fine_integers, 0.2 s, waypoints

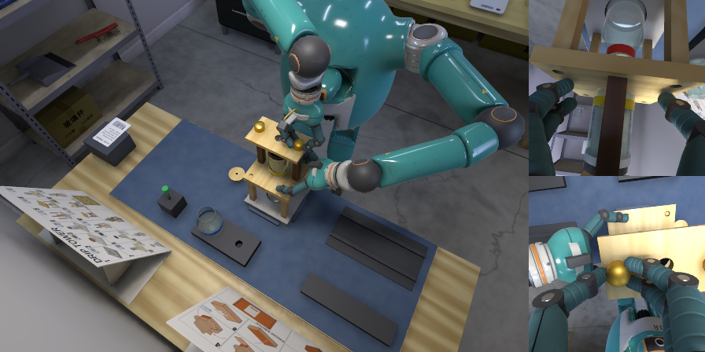R 450 15 333, 4 0 -100, -23 -97 -1, 17, tips 0 -18 145, 12 16 146, -12 16 146. L 448 0 192, -18 -75 -63, 98 -17 -8, 92, tips 0 55 146, 12 -55 147, -12 -53 147. Base. Camera 913 129 943, -48 -22 -85, -37 93 -3
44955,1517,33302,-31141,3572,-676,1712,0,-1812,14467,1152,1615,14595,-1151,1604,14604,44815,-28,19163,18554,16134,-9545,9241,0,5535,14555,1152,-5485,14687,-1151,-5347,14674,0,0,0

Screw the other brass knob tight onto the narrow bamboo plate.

45063,1511,33302,-30508,7349,-819,222,0,-54,13701,1151,334,14109,-1152,230,14049,44705,36,18224,18639,16187,-9476,8928,0,5451,14602,1152,-4985,14687,-1152,-5354,14654,-10,16,0
